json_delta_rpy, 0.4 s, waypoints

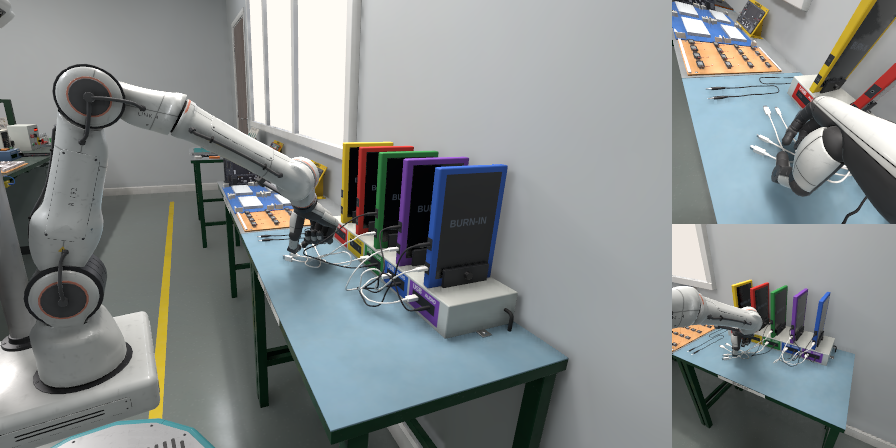R 599 126 43, -12 23 -97, 86 51 1, 4, tips 25 48 155, 26 85 157, 9 62 105, -14 57 94, -30 56 84. Base. Camera 187 -812 452, 47 83 -30, 88 -48 2

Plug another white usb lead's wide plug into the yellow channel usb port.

{"arm": {"position": {"x": -7.0, "y": 5.5, "z": -5.3}, "rotation": {"roll": -0.2, "pitch": 0.2, "yaw": -0.1}, "grip": 0.04, "thumb": {"thumb_x": 0.0, "thumb_y": -1.0, "thumb_z": 0.0}, "index": {"index_x": 0.0, "index_y": 2.0, "index_z": 0.0}, "middle": {"middle_x": 0.4, "middle_y": 0.0, "middle_z": 0.2}, "ring": {"ring_x": -0.1, "ring_y": 0.0, "ring_z": 0.2}, "little": {"little_x": -0.1, "little_y": 0.1, "little_z": -0.7}}}
